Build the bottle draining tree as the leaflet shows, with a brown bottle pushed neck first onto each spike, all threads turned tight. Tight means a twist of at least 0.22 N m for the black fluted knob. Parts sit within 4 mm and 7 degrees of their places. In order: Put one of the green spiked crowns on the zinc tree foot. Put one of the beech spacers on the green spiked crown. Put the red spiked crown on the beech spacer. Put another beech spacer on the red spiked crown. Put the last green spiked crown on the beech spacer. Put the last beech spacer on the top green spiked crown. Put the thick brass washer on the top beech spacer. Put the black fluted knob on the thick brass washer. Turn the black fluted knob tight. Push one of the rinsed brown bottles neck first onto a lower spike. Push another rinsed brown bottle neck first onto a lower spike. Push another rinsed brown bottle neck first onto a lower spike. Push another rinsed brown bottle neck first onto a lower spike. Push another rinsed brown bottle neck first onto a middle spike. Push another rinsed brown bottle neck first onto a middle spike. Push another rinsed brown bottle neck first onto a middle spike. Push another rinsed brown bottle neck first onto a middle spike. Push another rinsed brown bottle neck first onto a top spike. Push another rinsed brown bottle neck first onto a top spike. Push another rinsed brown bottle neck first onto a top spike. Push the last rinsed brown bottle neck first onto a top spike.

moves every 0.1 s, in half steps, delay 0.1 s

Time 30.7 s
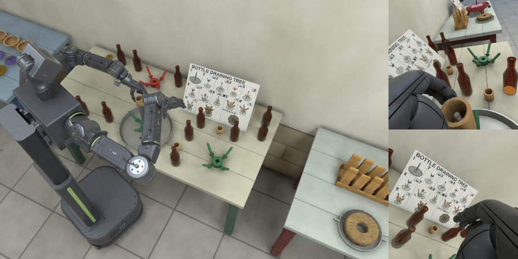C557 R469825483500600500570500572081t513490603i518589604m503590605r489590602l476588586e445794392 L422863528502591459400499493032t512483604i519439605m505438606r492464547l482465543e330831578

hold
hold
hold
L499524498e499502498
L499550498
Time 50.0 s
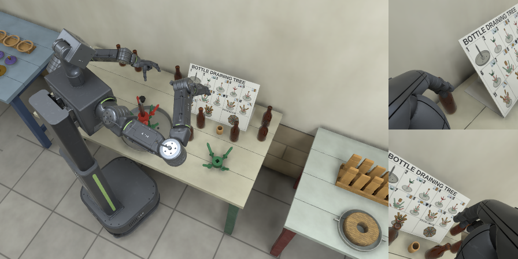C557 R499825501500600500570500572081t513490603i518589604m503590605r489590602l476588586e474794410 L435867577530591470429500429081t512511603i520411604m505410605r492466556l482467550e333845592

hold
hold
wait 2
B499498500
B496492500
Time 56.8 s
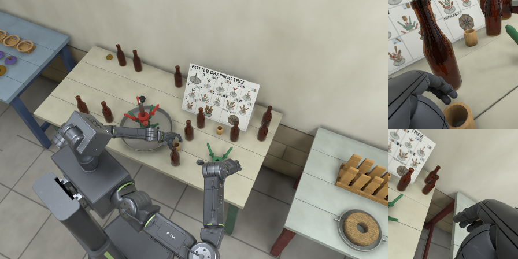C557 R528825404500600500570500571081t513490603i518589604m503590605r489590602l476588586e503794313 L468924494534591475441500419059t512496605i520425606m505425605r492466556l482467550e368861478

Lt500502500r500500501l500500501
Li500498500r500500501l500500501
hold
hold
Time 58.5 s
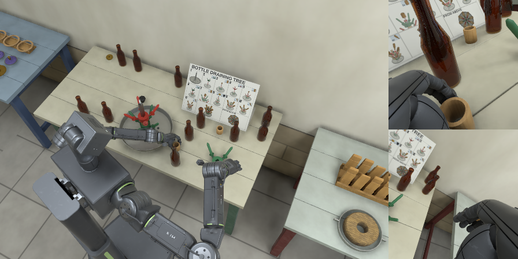C557 R528825403500600500570500571081t513490603i518589604m503590605r489590602l476588586e503794313 L468926494534591475441500419032t513483604i520439605m505438605r492466553l483467548e369862477

L499498498
L499480498t501488498r500500498l500500498
L497456499e485484521
L494428501499496498500e475478528
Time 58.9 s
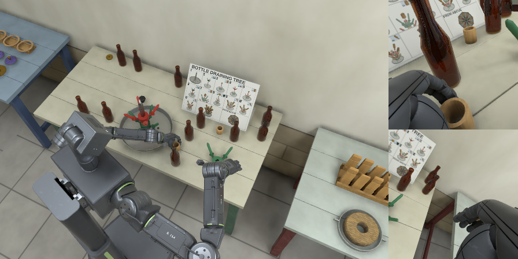C557 R528825404500600500570500571081t513490603i518589604m503590605r489590602l476588586e503794313 L468925494534591475441500419032t513483604i520439605m505438605r492466551l482467546e368862478

L487404501496490498500r500499498l500499498e464476530
L471382502495480496500t501486497e450476526
L457368506494472494500t501484497i500507499m499509498
L443360514494468494500t501482496r500499499l500499499
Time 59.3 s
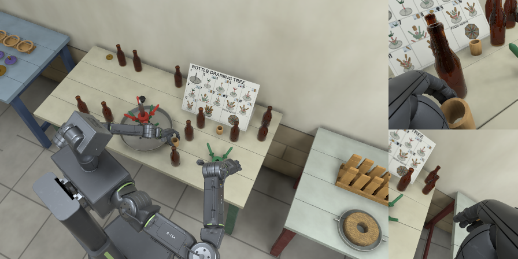C557 R528825404500600500570500571081t513490603i518589604m503590605r489590602l476588586e503794313 L466911494536590476446500416032t513483604i520439605m505438605r492466548l482467544e363858482

L435360529494470494500
L434362541497474495500m500510497
L433366551498478497500r499499499l500499500e446438541
L434368560502482499500e448430545
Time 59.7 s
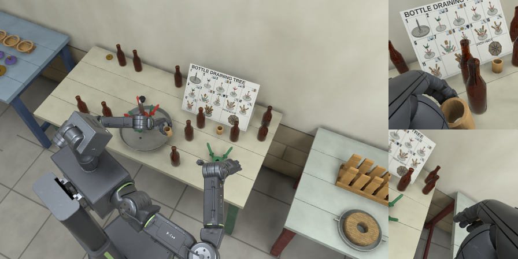C557 R528825403500600500570500571081t513490603i518589604m503590605r489590602l476588586e503794313 L457888499543588480461499408031t513482604i521440605m505438605r492465548l482466543e353853486

L433370566503486501500e449422544
L430374570506488501500e449418539
L425378573506490501500
L419388574506494501500
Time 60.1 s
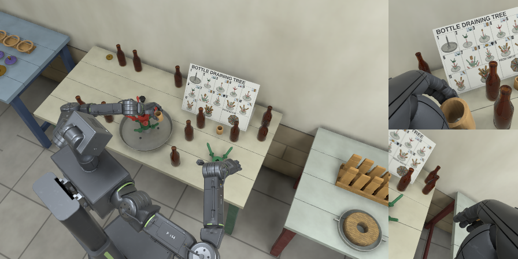C557 R528825404500600500570500571081t513490603i518589604m503590605r489590602l476588586e503794313 L446866509545588486469500405031t513482604i521440605m505438605r491464547l482465543e344841493

L413400571505496504500
L408424565
L410448556504500502500
L426480544504502502500t501486497i498506499m500509497
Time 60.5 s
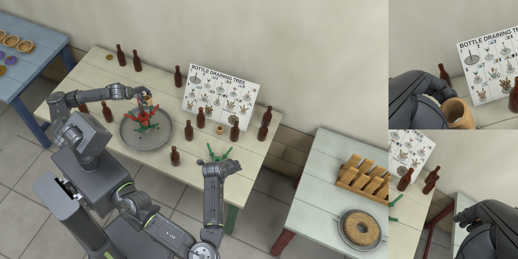C557 R528825404500600500570500571081t513490603i518589604m503590605r489590602l476588586e503794313 L433850521544589490472502404031t513482604i521440605m505438605r491464547l482465543e332826496

L444504531t500489498i498505499m500508498
L467524518501502502500
L482532509t500488498
L492526503
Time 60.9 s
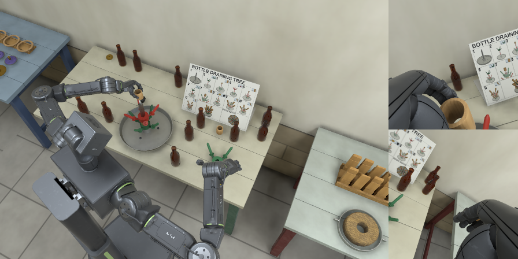C557 R528825403500600500570500571081t513490603i518589604m503590605r489590602l476588586e503794313 L422848527543590490471504404032t513483604i520439605m505438605r491464547l482465543e322814493

hold
Li500505499
hold
hold
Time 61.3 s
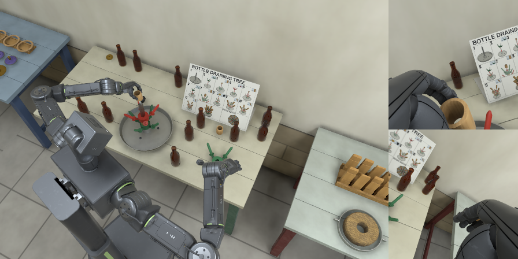C557 R528825404500600500570500571081t513490603i518589604m503590605r489590602l476588586e503794313 L421851528543590490471504404032t512483605i520440605m505438605r491464547l482465543e321814493

hold
hold
L501502497
hold
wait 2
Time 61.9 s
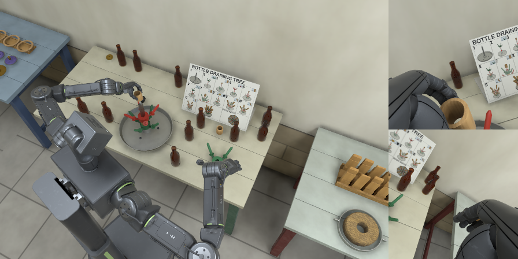C557 R528825404500600500570500571081t513490603i518589604m503590605r489590602l476588586e503794313 L422851528543590490471503404032t512483605i520440605m505438605r491464547l482465543e322814493

hold
L499504498500500507500
L501508497501500513500
L501512497501500513500
L501514497
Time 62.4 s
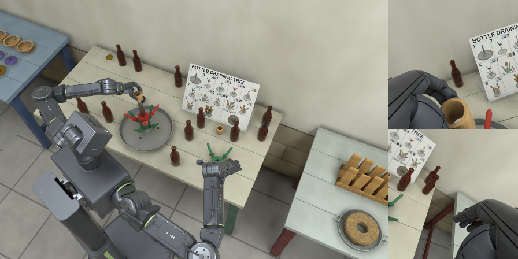C557 R528825404500600500570500571081t513490603i518589604m503590605r489590602l476588586e503794313 L422852527540591490471503404032t512483605i520440605m505438605r491464547l482465543e323816493

L499516498
L499516498
L499516498
L499516498
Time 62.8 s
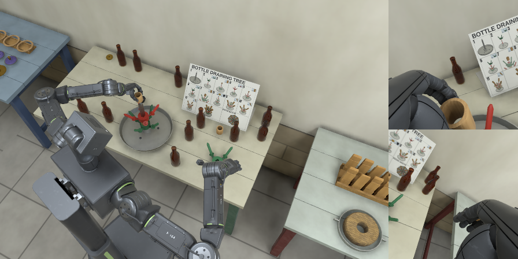C557 R528825404500600500570500571081t513490603i518589604m503590605r489590602l476588586e503794313 L422854527537593491471502404032t512483605i520440605m505438605r491464547l482465543e324818494

L499516498
L499516498
L499516498
L499516498
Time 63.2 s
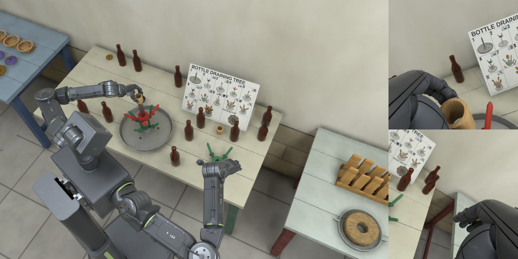C557 R528825404500600500570500571081t513490603i518589604m503590605r489590602l476588586e503794313 L422857527537593491471502404032t512483605i520440605m505438605r491464547l482465543e324819493

L499516498
L497516499
L497516499
L497516499
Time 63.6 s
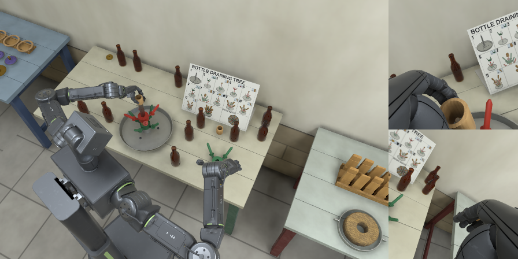C557 R528825404500600500570500571081t513490603i518589604m503590605r489590602l476588586e503794313 L422859527537593491471502404032t512483605i520440605m505438605r491464547l482465543e324820493

L499516498
L499516498
L500516500
L500514500
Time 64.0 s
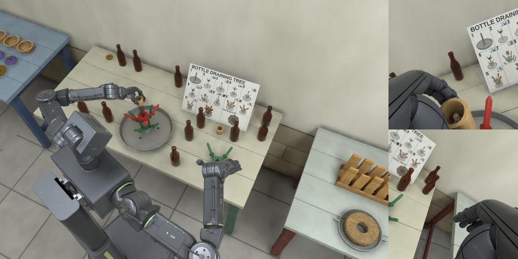C557 R528825404500600500570500571081t513490603i518589604m503590605r489590602l476588586e503794313 L422862527537593491471502404032t512483605i520440605m505438605r491464547l482465543e324821493

hold
hold
hold
hold
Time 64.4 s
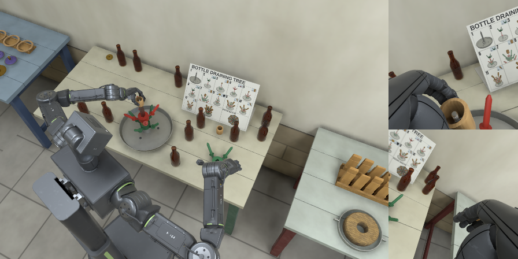C557 R528825404500600500570500571081t513490603i518589604m503590605r489590602l476588586e503794313 L422863527537593491471502404032t512483605i520440605m505438605r491464547l482465543e324821493

L499518498
L499540498
L499566498
L497582499
L497590499e508536490
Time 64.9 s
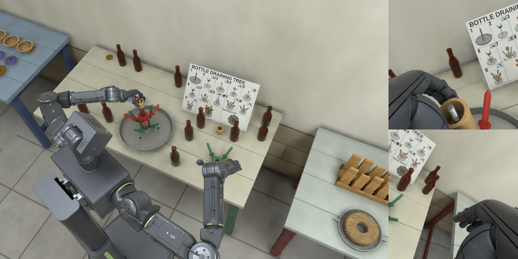C557 R528825404500600500570500571081t513490603i518589604m503590605r489590602l476588586e503794313 L422868527537593491471502404032t512483605i520440605m505438605r491464547l482465543e325824492

L497592499
L498580497t501486497i498506499m501509497
L498564497t502484496m501510497
L499546498t502482495i498507498m500511496
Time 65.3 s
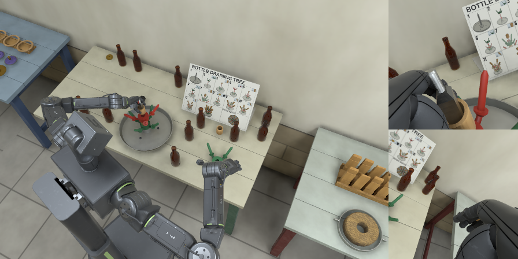C557 R528825404500600500570500571081t513490603i518589604m503590605r489590602l476588586e503794313 L422883527537592490471502404031t512483605i520440605m505438605r491464547l482465543e326830490

L499534498t501488497i499504499m500508497
hold
hold
L499504498m500507498
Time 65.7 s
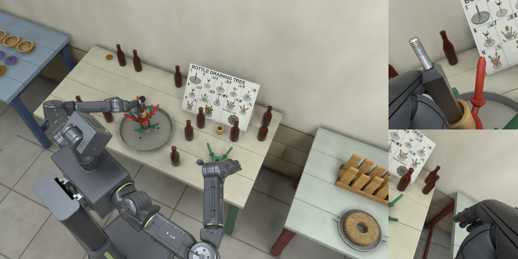C557 R528825404500600500570500571081t513490603i518589604m503590605r489590602l476588586e503794313 L422889527537593491471502404032t513483604i519440605m505438605r491464547l482465543e327834489

hold
hold
Lt500494499i500502500m500504499
L500498500t500501500i500501500m500501500
Li500499500m500499500
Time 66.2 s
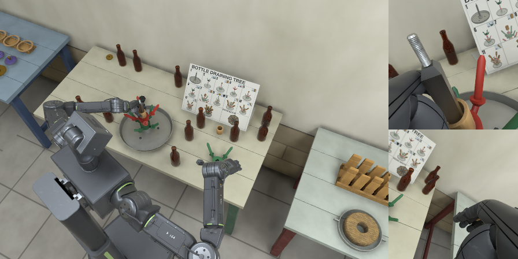C557 R528825404500600500570500571081t513490603i518589604m503590605r489590602l476588586e503794313 L422889527537593491471502404032t513483604i519439605m505438605r491464547l482465543e327834489

L500496500t500502500i500498500m500498500
Lt500502500i500497500m500498500
L497494499t500502500i500497500m500497500
L497482499t500508500i500491500m500492500r500500502l500501502
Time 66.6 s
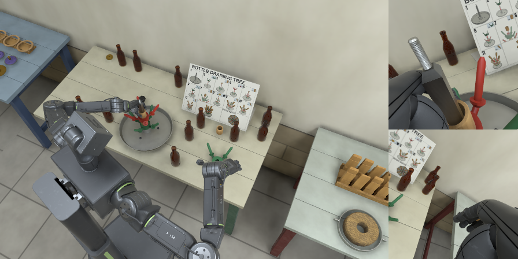C557 R528825404500600500570500571081t513490603i518589604m503590605r489590602l476588586e503794313 L422889527537593491471502404037t513486604i519437605m505436605r491464547l482465543e327834489

L496466500t500512500i500486500m500487500r500501503
L488454503t500517500i500483500m500483500r500502506l501502505
L477448505t500518499i500482499m500482500l500501502
L464450511500498500500t500514499m500487500r500500503
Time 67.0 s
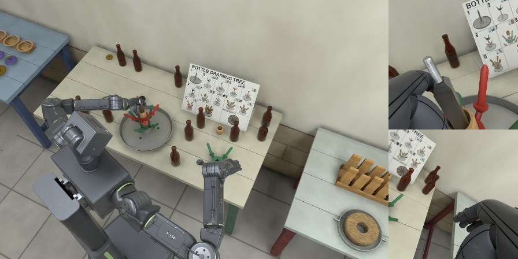C557 R528825404500600500570500571081t513490603i518589604m503590605r489590602l476588586e503794313 L421883528537593491471502404066t512500605i520421606m505421605r491466551l482467546e326831490

L458450512502496499500i500493499r500500503l500500501
L466442510504492495500
L476432508506490494500m500499500
L488416503506496494500l501500501
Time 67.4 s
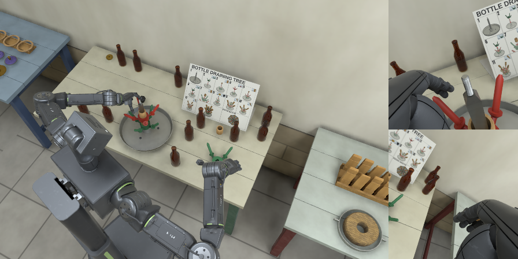C557 R528825404500600500570500571081t513490603i518589604m503590605r489590602l476588586e503794313 L415874530538592493474504404081t512511603i520411604m505411605r491466555l482467548e321821491

L492410503502504496500l501500501
L496420500498508501500l500500501
L501440497494508506500l500500501
L501466494493506507500l500500501
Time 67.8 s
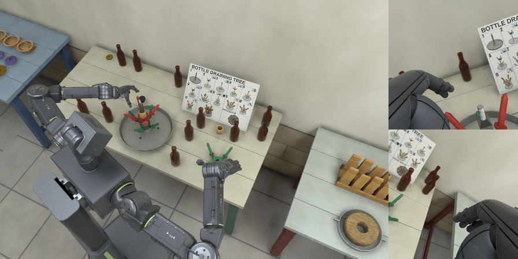C557 R528825404500600500570500571081t513490603i518589604m503590605r489590602l476588586e503794313 L414860530539592494473505404081t512511603i520411604m505411605r491466555l482467549e318809491

hold
hold
hold
L499500498
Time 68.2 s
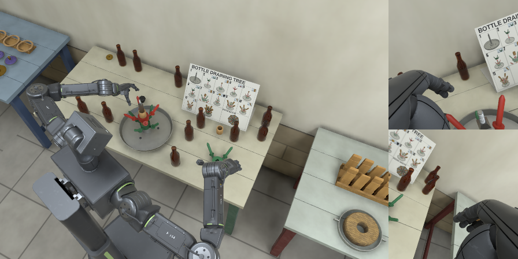C557 R528825404500600500570500571081t513490603i518589604m503590605r489590602l476588586e503794313 L414857530537593491471502404081t512511603i520411604m505411605r491466555l482467549e318808491

hold
B501498500
B503492500
B505483500
B508473500
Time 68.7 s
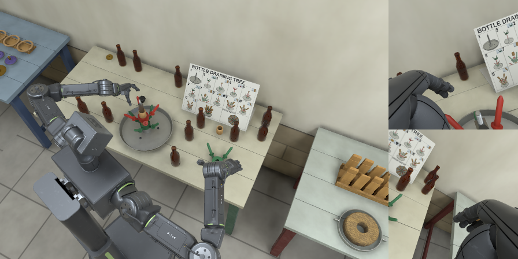C557 R529824403500600500570500571081t513490603i518589604m503590605r489590602l476588586e505794312 L416857529537592490471502404081t512511603i520411604m505411605r491466555l482467549e320808491

B512465500
B515458500
B516451500
B518445500
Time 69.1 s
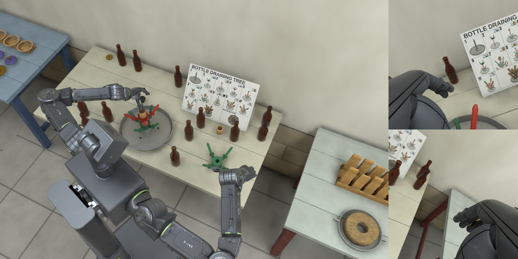C557 R545825395500600500570500571081t513490603i518589604m503590605r489590602l476588586e518794305 L431857521537592491471502404081t512511603i520411604m505411605r491466555l482467549e333808484

B520440500
B521437500
B521435500
B522434499
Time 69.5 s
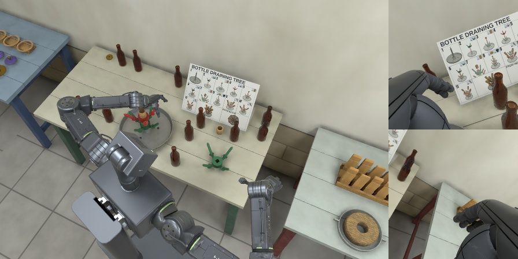C557 R570825383500600500570500571081t513490603i518589604m503590605r489590602l476588586e542794294 L456857509537593491471502404081t512511603i520411604m505411605r491466555l482467549e357808472

B522434499
B521436500
B520440500
B519444500
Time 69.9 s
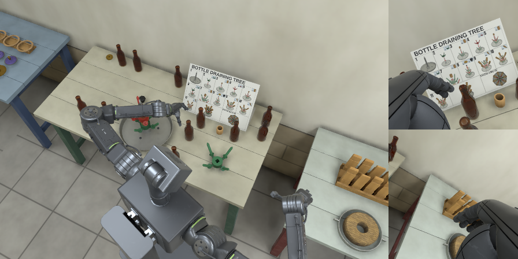C557 R597825370500600500570500571081t513490603i518589604m503590605r489590602l476588586e569794280 L483857496537593491471502404081t512511603i520411604m505411605r491466555l482467549e384808459

B517449500
B514456500
B512464500
B509472500
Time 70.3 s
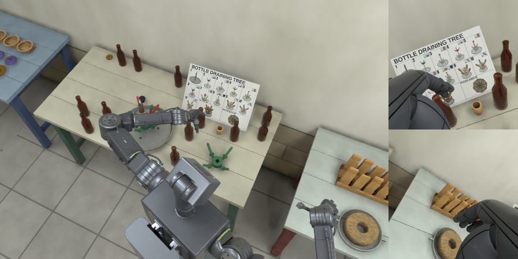C557 R617825360500600500570500571081t513490603i518589604m503590605r489590602l476588586e590794270 L503857486537593491471502404081t512511603i520411604m505411605r491466555l482467549e405808449

B506480500
B504489500
hold
hold
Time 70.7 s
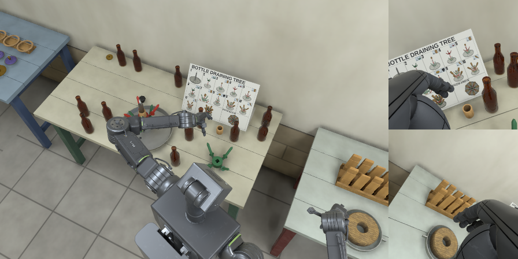C557 R624825356500600500570500571081t513490603i518589604m503590605r489590602l476588586e599794266 L510857483537593491471502404081t512511603i520411604m505411605r491466555l482467549e414808445

hold
hold
hold
L508520497499502498500
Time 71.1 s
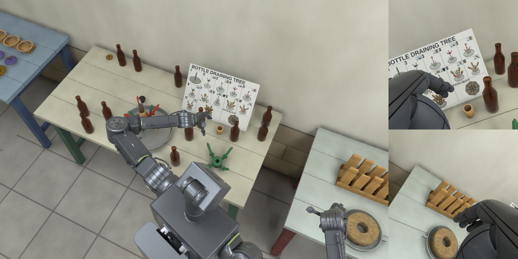C557 R623825357500600500570500571081t513490603i518589604m503590605r489590602l476588586e599794266 L510857483537593491471502404081t512511603i520411604m505411605r491466555l482467549e414808445

L512542497497504495500
L525572494494506490500
L536596487493508488500
L547612470493508488500
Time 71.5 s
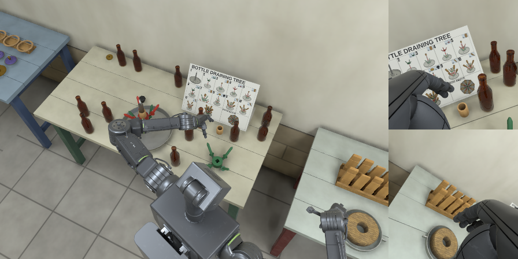C557 R623825357500600500570500571081t513490603i518589604m503590605r489590602l476588586e599794266 L513864482540591487469501405081t512511603i520411604m505411605r491466555l482467549e415813445

L552618455495504492500
L549624446498494497500
L543628447501486502500
L531624455503480505500
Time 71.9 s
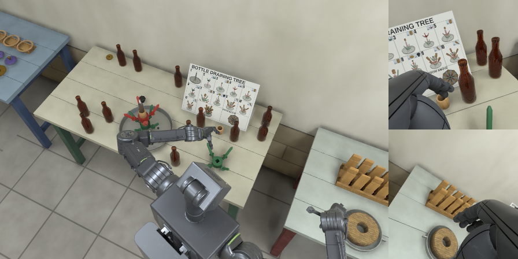C557 R623825357500600500570500571081t513490603i518589604m503590605r489590602l476588586e599794266 L521883476543589484468499405081t512511603i520411604m505411605r491466555l482467549e421831443

L523610465503478505500
L513586475503482505500
L507560484502486503500
L504534491
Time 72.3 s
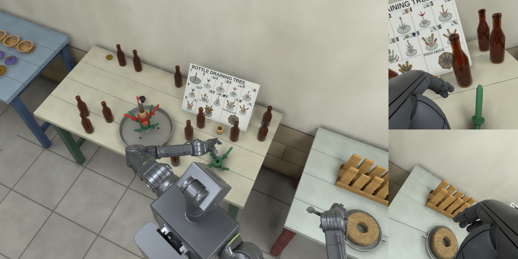C557 R623825357500600500570500571081t513490603i518589604m503590605r489590602l476588586e599794266 L525900471542590490478499402081t512511603i520411604m505411605r491466555l482467549e428847435

hold
hold
L499504498
hold
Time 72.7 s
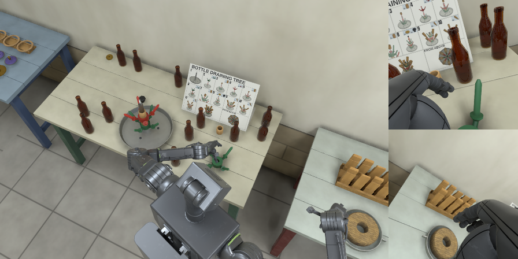C557 R623825357500600500570500571081t513490603i518589604m503590605r489590602l476588586e599794266 L525903470542591491480500402081t512511603i520411604m505411605r491466555l482467549e429851433

hold
L500534500t500494501i500505501m500505500e507508496
L500566500e515522486
L500596500e523534476
L497606499t500495501i500501500m500501500e529540470
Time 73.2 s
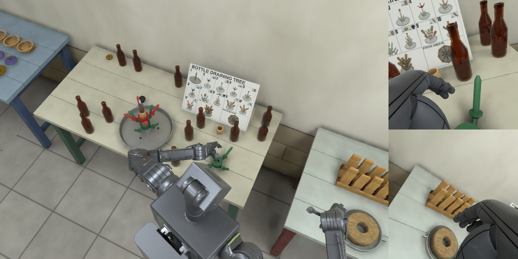C557 R623825357500600500570500571081t513490603i518589604m503590605r489590602l476588586e599794266 L525908470542591491480499402079t513506604i520415605m505414605r491466555l482467549e431852432

L497600499t500500501m500501500e530536472
L498584497e527530476
L499558498
L499536498
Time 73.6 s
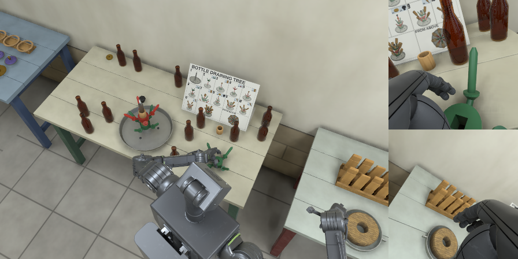C557 R623825357500600500570500571081t513490603i518589604m503590605r489590602l476588586e599794266 L525924470542590491480499402076t512505605i520416605m505416605r491466555l482467549e435858428

hold
hold
hold
hold
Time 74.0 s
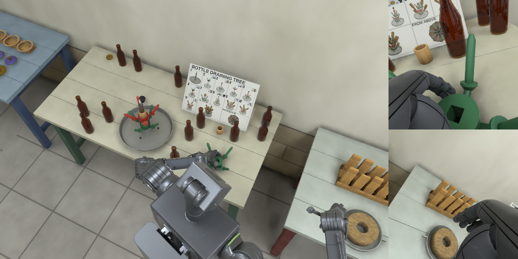C557 R623825357500600500570500571081t513490603i518589604m503590605r489590602l476588586e599794266 L525928470542591491480500402076t513505605i520416605m505416605r491466555l482467549e437860426

L497504499t500496500i500505500m500505500
Lt500490500i500511500m500511500
Lt500490500i500511500m500511500
L500504500t500491500i500511500m500512500
Lt500491500i500511500m500512500
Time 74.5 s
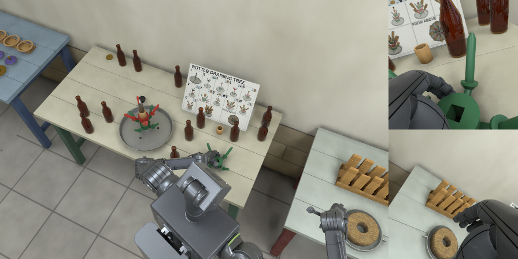C557 R623825357500600500570500571081t513490603i518589604m503590605r489590602l476588586e599794266 L525928470542591491480500402057t513496605i520427605m505426606r491466555l482467549e437860426

Lt500497500i500502500m500502500
Lt502482498i499506499m500507498r500500499l501500499
Lt503467494i499512498m500514496r500500497l501500498
Lt503464493i499516498m499517496
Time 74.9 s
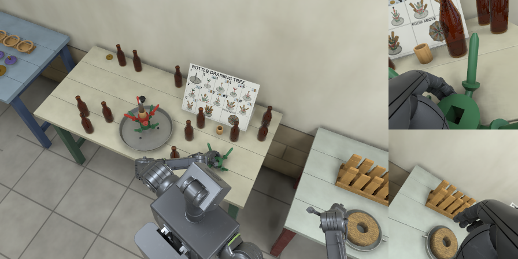C557 R623825357500600500570500571081t513490603i518589604m503590605r489590602l476588586e599794266 L525928470541591491480500402053t513494605i520429605m505428605r491466555l482467549e437860426

Lt503463491i499520497m499520495l500500498
Lr500500498l500500498
Lr500500498
L497490499m500520495r500500498l501499498
L497468499
L492440498501496502500r500499498l500499498
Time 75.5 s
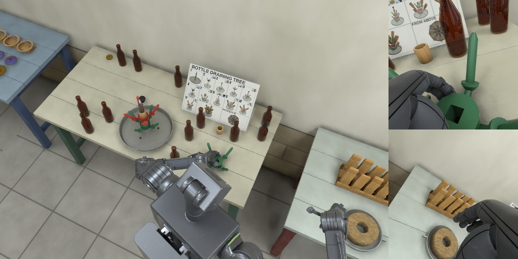C557 R623825357500600500570500571081t513490603i518589604m503590605r489590602l476588586e599794266 L525928470541591491480500402052t513493605i520429605m505428605r491467551l482467546e437860426

L482414497504492502500
L459400495503484505500e444460516
L433396490504474507500r500499498l500499499e432452512
L409396494505466508500e424440510
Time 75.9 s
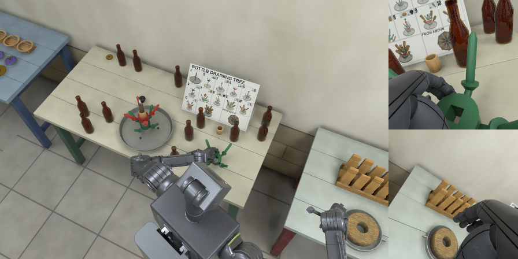C557 R623825357500600500570500571081t513490603i518589604m503590605r489590602l476588586e599794266 L522916470540591494485501401052t513493605i520429605m505428605r492466549l482466544e431856428

L390396498506460510500
L388400509505460511500
L398404519502462511500
L415406537501464509500
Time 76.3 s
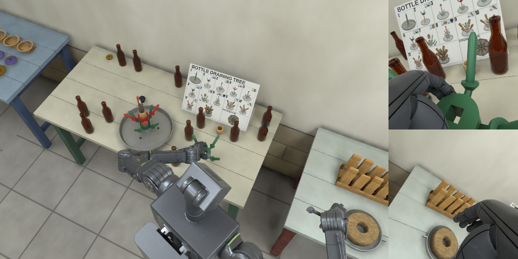C557 R623825357500600500570500571081t513490603i518589604m503590605r489590602l476588586e599794266 L506899470536593505505503400052t513493605i520429605m505428605r492465547l482465543e418845430

L429400556501466506500e470414535
L441396579502468503500e481412541
L446394598501470502500e487402543
L441400610501476497500e486376542
